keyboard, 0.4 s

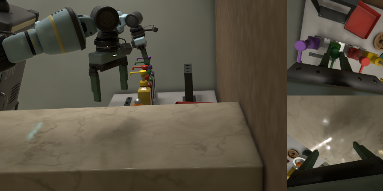R -116 349 1214, 0 100 1, -58 1 -82, 110. L -18 464 2121, 22 98 -1, -4 0 -100, 29. Base. Camera 705, -2 29 96, 100 7 0

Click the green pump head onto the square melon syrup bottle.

R> f1 L> d3 r14 w1 l1 x9
